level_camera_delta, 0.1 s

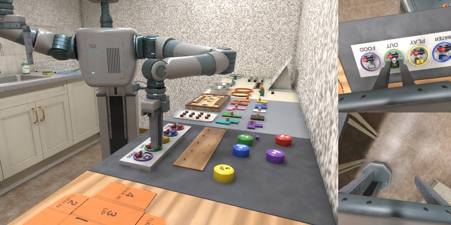R -601 71 975, 0 100 0, -100 0 0, 128. L -45 348 824, 0 100 0, 38 0 92, 28. Base. Camera 387, 0 27 96, 100 0 0

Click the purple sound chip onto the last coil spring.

R500500500 L504482501500501501500 B500500500
